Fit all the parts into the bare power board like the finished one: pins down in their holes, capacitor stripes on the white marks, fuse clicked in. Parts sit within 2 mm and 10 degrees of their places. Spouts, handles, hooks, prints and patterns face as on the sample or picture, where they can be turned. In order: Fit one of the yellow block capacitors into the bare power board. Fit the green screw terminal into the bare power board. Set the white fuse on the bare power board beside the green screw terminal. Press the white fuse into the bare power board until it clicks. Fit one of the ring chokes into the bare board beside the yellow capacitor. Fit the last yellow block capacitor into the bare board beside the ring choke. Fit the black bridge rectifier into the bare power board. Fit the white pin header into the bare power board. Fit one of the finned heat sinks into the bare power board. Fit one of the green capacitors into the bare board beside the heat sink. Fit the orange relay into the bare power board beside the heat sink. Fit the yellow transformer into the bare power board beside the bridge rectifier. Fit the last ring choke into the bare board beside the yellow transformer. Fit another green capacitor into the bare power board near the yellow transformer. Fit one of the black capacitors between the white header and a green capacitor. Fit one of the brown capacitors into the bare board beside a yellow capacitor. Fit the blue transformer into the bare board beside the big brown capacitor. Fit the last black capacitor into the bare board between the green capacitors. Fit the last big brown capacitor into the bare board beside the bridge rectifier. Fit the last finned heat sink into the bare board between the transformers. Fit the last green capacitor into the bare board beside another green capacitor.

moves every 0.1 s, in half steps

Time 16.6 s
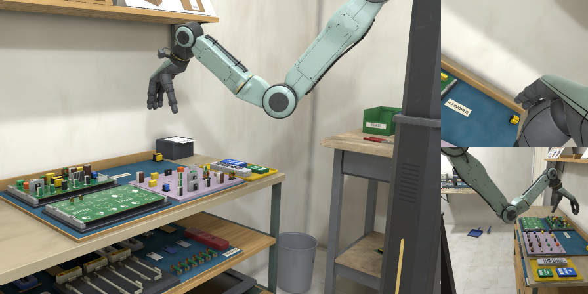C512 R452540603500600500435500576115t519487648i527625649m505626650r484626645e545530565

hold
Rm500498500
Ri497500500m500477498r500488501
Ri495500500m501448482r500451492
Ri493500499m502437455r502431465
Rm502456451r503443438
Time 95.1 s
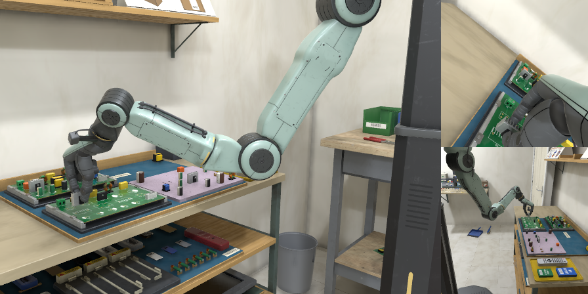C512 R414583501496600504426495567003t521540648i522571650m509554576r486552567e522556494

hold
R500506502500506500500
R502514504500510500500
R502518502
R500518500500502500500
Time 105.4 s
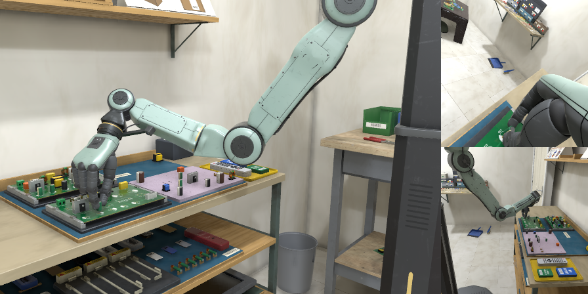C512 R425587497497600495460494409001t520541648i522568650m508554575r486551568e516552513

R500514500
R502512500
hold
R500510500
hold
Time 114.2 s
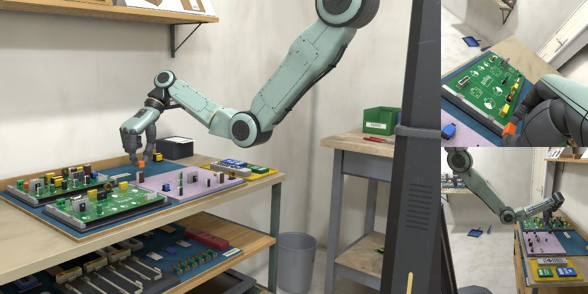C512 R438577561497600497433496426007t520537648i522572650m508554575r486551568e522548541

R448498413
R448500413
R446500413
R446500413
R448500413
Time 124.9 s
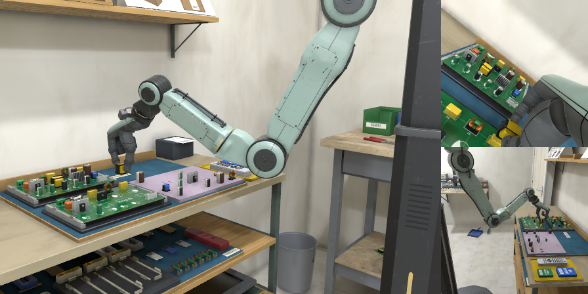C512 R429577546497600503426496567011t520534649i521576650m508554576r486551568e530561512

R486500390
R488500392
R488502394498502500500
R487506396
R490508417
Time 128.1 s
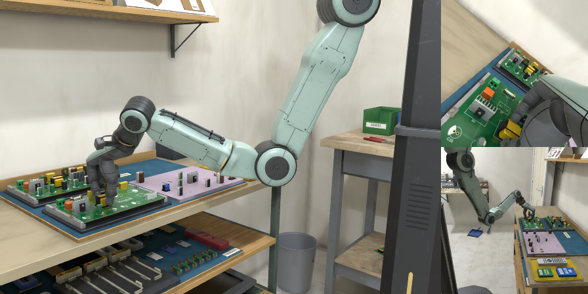C512 R425588512497600502427496568018t519530649i520581650m508553577r486550569e532562499

R500474500m500498509r500499507
R502468502t500501500m500499509r500499507
R513474511m500500506r500499505
R526484522t500503500i500497500m500501505r500500504
R550492541t501505500i501494500m500501503r500500502
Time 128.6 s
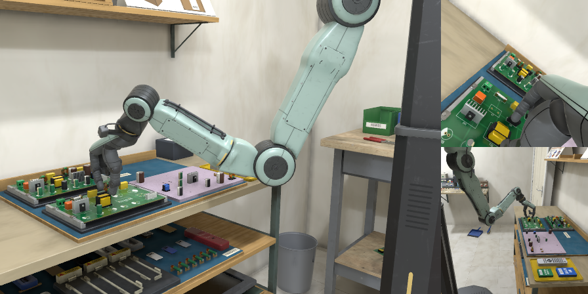C512 R426582514497600502427496568019t519529649i520583650m508552587r487548579e532562500

R571496559t500505500i501494500
R582500568t500505500i501495500
R586502570502500500500t500501500
R586502570t500504499i500494499m500500498r500500498
R586500570t500501500i500499500m499500500r500500499
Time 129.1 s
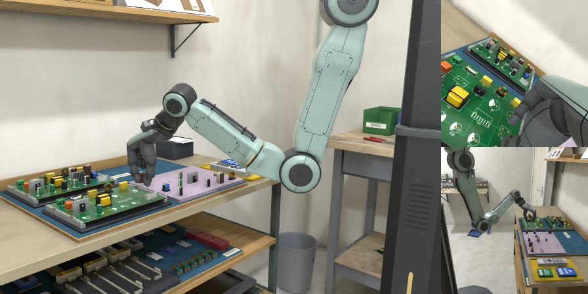C512 R449581532496600503427495568009t520536648i521574650m508553589r487549580e551568504

R586500570t500501500r500500501
R584500570m500500501r500500501
R586500570502500500500
R586500570
R586502570
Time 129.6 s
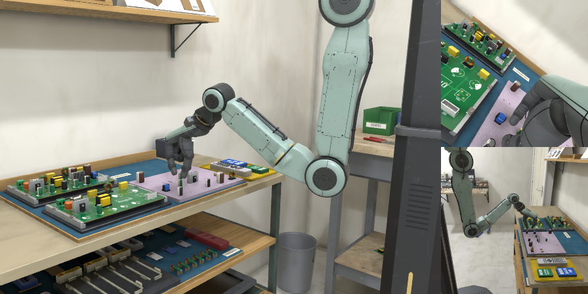C512 R470581550495600503426495567008t520537648i521575650m508553590r487548580e568570503

R584500570
R582500568
R578502565
R577502563502500500500
R575500561
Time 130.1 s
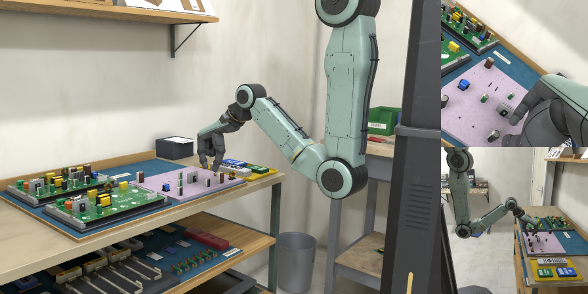C512 R495582570495600503426494567008t520537648i521575650m508553590r487548580e575570498

R575502561
R575506561
R565506556
R547506540
R526504522
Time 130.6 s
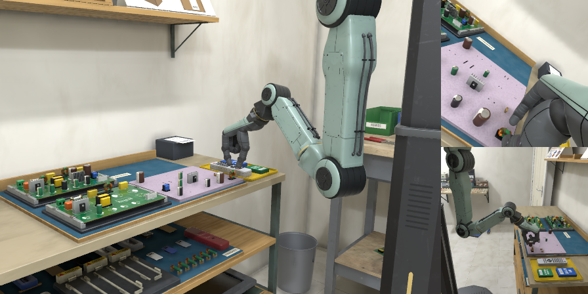C512 R513583585494600504426493567008t520537648i521575650m508553590r487548580e573570498

R509502507502500498500
R502500500
hold
hold
R488508505
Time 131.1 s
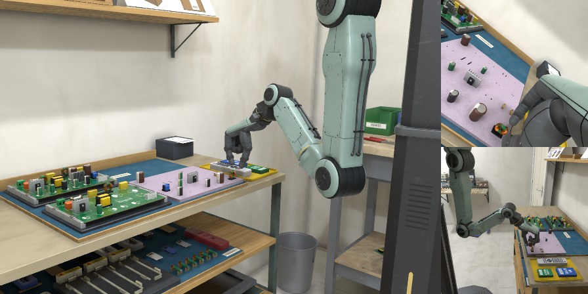C512 R515583586495600505426493567008t520537648i521575650m508553590r487548580e573570498

R477516510
R481528508
R492538503
R500534498
R502520498t500501500i500497500
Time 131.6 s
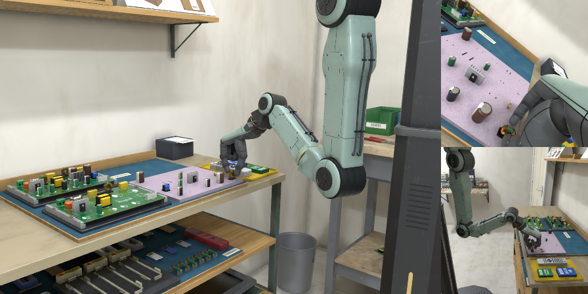C512 R511590587495600504426494567008t520537648i521575650m508553590r487548580e574570497

R500510500t500505500i500494500
hold
R500502500500498500500t500504500i501494500
Rt500504500i501494500
R500498500t500501500i501497499
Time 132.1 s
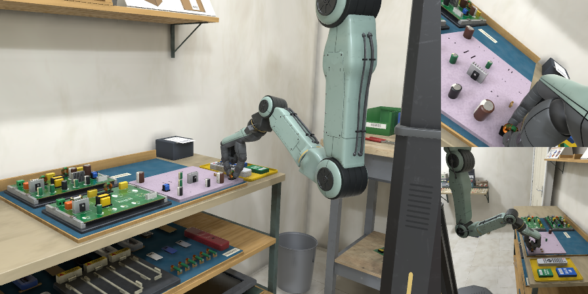C512 R511592587495600505426493566001t520541649i522569651m508553590r487548580e574569497

R500496500t500505498i501493497m500500498r500500498
R500490500t501509497i502490496m500499496r500500496
R500476500t501510497
R498456498t501511497i501490497m500500496r500500496
R491444493t501510497m500500496r500500497
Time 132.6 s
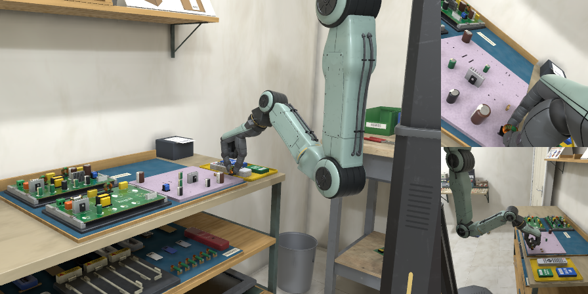C512 R511586587495600505426493567000t519542648i522567650m508552585r487549575e573570499

R470448479m500500496r500500497
R447460463m500500496r500501497
R429478447
R419492438m500500496r500501497
R415498438
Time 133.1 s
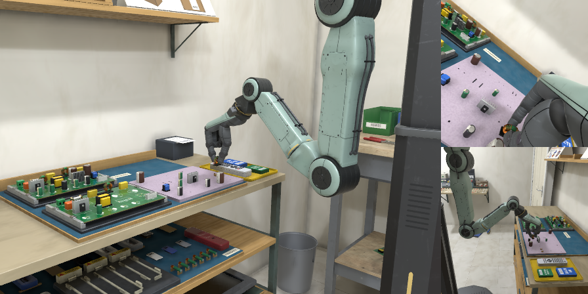C512 R496577576496600505426494567000t519542648i522567650m508552579r487550571e571570502

R413500438m500501497r500501497
R413500438
R412500436
R412500434
R412500434
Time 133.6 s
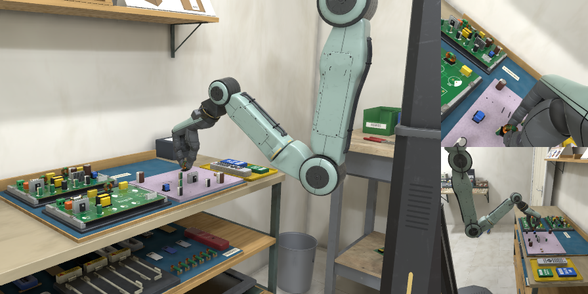C512 R474577560496600505426494567000t519542648i522567650m508553576r487551568e564569506

R410500433
R410500435
R412500436
R412500434
R412500434
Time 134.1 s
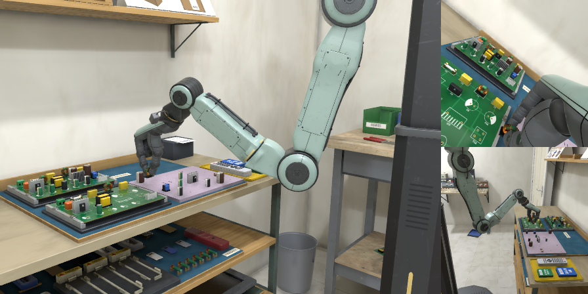C512 R447578540496600505426494567000t519542648i522567650m508553576r487551568e547567506

R412500436
R412500436
R412500436t503510497m500501499r500501499
R413502436
R417504440
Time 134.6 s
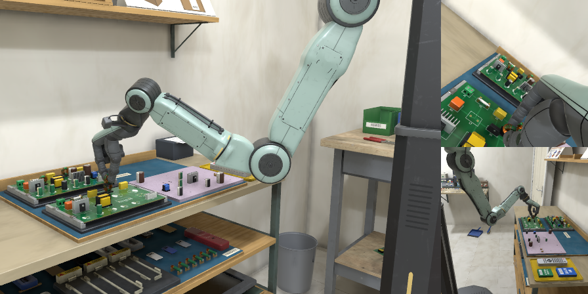C512 R423578522496600505426494567000t520542648i522567651m508554576r486551567e528560502

R436506454
R461504470500502502500
R481502486
hold
hold
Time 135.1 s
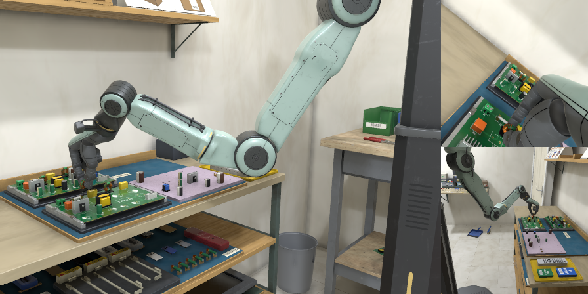C512 R413579515495600505426493567000t520542648i522567651m508554576r486552567e520556499

hold
R500500500
hold
R500504500
R500512502500504500500
R500522504500508500500
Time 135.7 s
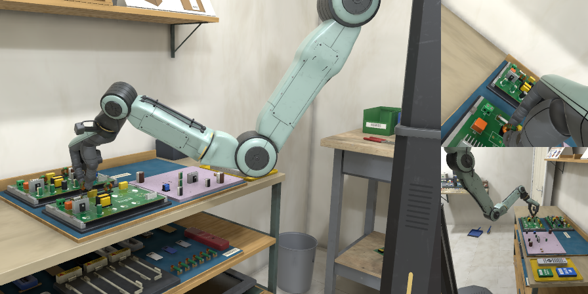C512 R413580515495600505427493568000t520542648i522567651m508554576r486552567e521556499

R498530502
R500532500
R500526500
R500518500
R500512500
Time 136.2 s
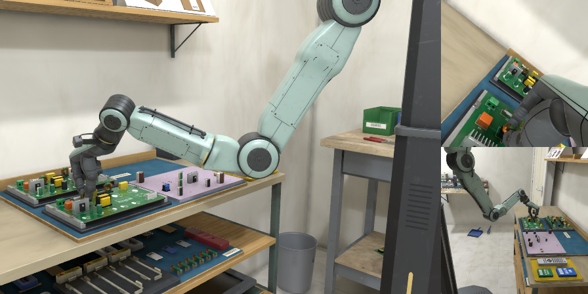C512 R412587515495600505429493570000t520542648i522567651m508554576r486552567e522557499

R502510500
R502506500
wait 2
R500502500t501505499i501494498
Rt500501500i500499500
Rt500499500i500501500
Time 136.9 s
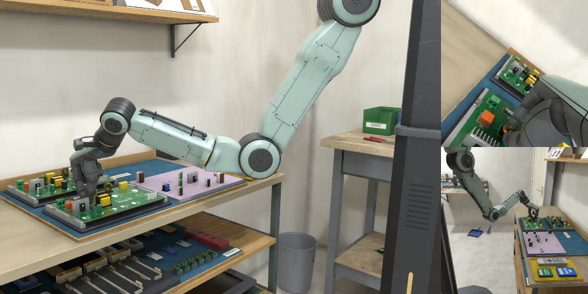C512 R412589515495600505429493570001t520541649i522568651m508554576r486552567e523557499

hold
R500500500t500499500i500501500
R500498500t500499500i500501500
R500496500t500496500i499504500
R500494500
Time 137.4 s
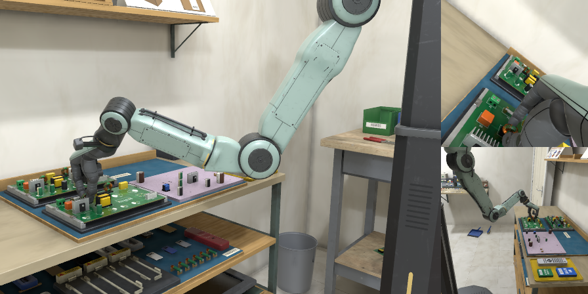C512 R412588515495600505429493570006t520538648i521571651m508554576r486552567e523557499

R500490500t500498500i499504500m500500502r500499503
R500484500m500498508r500497507
R500472500t500501500m500499505r500497508
R502462502m500499508r500498507
R511466511i500500499m500501505r500500505
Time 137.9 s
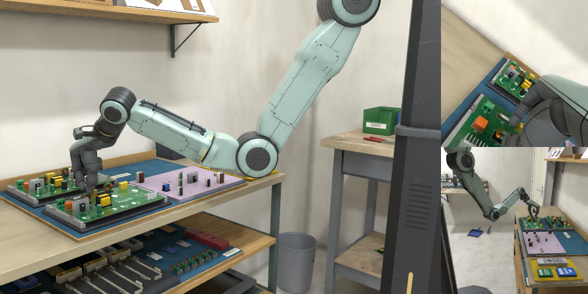C512 R413582516495600505429493570007t520538648i521574651m508553584r487548576e521556499

R526478522i500501499r500500504
R549490539t500498500i500503499m500500503
R569496555i500503500
R582498566498498500500
R586500568m500499501
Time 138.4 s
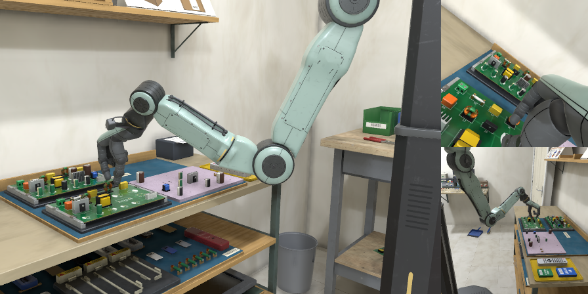C512 R427579527495600504428493569010t520536648i521577650m508553588r487548579e532562503

R586502570500498498500
R584502568
R584500568
R584500568
R584506568500498498500
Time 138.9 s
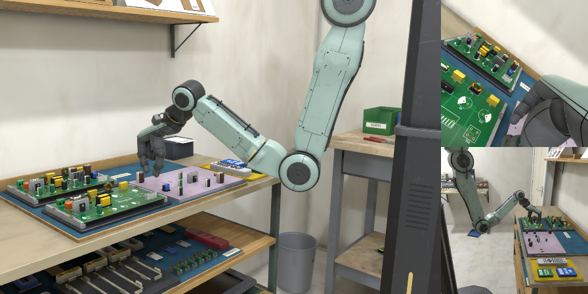C512 R453579548495600504427494568009t520536648i521577650m508552589r487548579e551567507

R584512568
R582516566
R575518559
R556516545
R535510529502498500500
